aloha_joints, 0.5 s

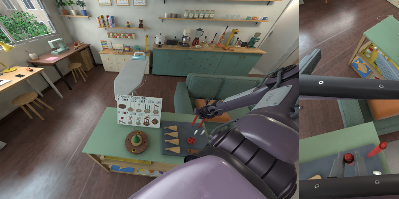R joints -2 105 -60 98 -4 -21 -38, 334 -657 233, 38 -46 -80, -77 -64 0, 17. L joints -1 113 -110 140 74 1 -111, 240 398 347, 83 -2 -56, 7 -99 13, 110. Torso joints 916. Base. Head -34 43. Camera 136 -32 873, 60 -42 -69, -56 -83 1
[-0.017, 1.975, -1.928, 2.451, 1.294, 0.018, -1.946, 1.00, -0.039, 1.827, -1.055, 1.707, -0.072, -0.374, -0.669, 0.15, 0.916, 0.000, 0.000, 0.000, -0.596, 0.752]

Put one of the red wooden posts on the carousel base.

[-0.017, 1.976, -1.928, 2.454, 1.295, 0.018, -1.949, 1.00, 0.020, 1.806, -0.932, 2.013, -0.271, -0.662, -0.622, 0.00, 0.916, 0.000, 0.000, 0.000, -0.594, 0.753]
